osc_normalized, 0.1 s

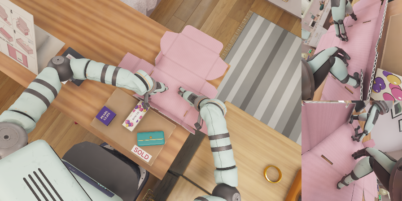R 546 -142 12, 26 -2 -97, 18 98 2, 81, tips 13 -10 103, 18 89 104, 3 90 105. L 486 -6 10, -16 13 -98, -80 56 21, 31, tips 13 -10 91, 13 -69 92, 5 -37 63. Base. Camera 227 -119 976, 23 11 -97, 53 -85 2

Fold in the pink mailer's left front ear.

[0.000, 0.000, 0.000, 0.000, 0.000, 0.000, -0.79, 0.000, 0.000, 0.000, 0.000, 0.000, 0.000, 0.000, 0.000, 0.000, 0.050, 0.053, 0.052, -0.047, -0.068, 0.002, 0.24, 0.000, 0.000, 0.000, 0.000, 0.000, 0.000, 0.000, 0.000, 0.000, 0.000, 0.000, 0.000]
